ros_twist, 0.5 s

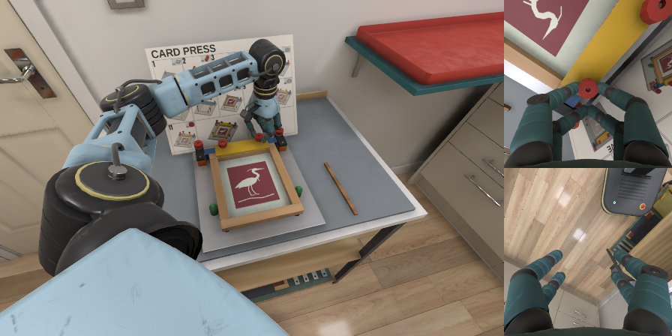R 336 -324 153, 0 0 -100, -13 99 0, 70, tips 19 -43 131, 19 43 131, -19 43 131, -19 -43 131. L 485 410 81, 0 0 -100, -13 99 0, 18, tips 19 17 130, 19 -17 131, -19 -5 127, -19 5 127. Base. Head 46 50. Camera 106 56 534, 44 47 -77, 72 -69 0

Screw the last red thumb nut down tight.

right_twist: {linear: {x: 0.000, y: 0.000, z: 0.000}, angular: {x: 0.00, y: 0.00, z: 0.00}}
right_gripper: {position: 0.070}
right_thumb: {thumb_x: 0.000, thumb_y: 0.000, thumb_z: 0.000}
right_index: {index_x: 0.000, index_y: 0.000, index_z: 0.000}
right_middle: {middle_x: 0.000, middle_y: 0.000, middle_z: 0.000}
right_ring: {ring_x: 0.000, ring_y: 0.000, ring_z: 0.000}
left_twist: {linear: {x: -0.024, y: -0.030, z: 0.000}, angular: {x: -0.01, y: 0.00, z: -2.11}}
left_gripper: {position: 0.003}
left_thumb: {thumb_x: -0.001, thumb_y: -0.009, thumb_z: -0.007}
left_index: {index_x: 0.000, index_y: 0.010, index_z: -0.017}
left_middle: {middle_x: 0.000, middle_y: 0.010, middle_z: -0.009}
left_ring: {ring_x: 0.000, ring_y: -0.010, ring_z: -0.009}
cmd_vel: {linear: {x: 0.000, y: 0.000}, angular: {z: 0.000}}
head: {pan: 0.00, tilt: 0.00}
